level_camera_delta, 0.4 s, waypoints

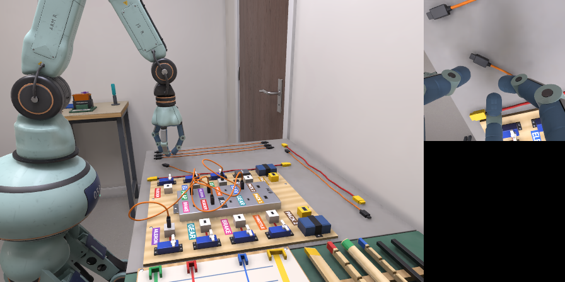R -148 306 844, -2 100 1, 79 3 -61, 27, tips 0 -37 146, 12 7 147, -12 6 147. Base. Camera 367, -1 31 95, 100 4 0

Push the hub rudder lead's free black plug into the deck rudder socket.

R499506503501500500501t500500500i500500500m500500500 B499500500
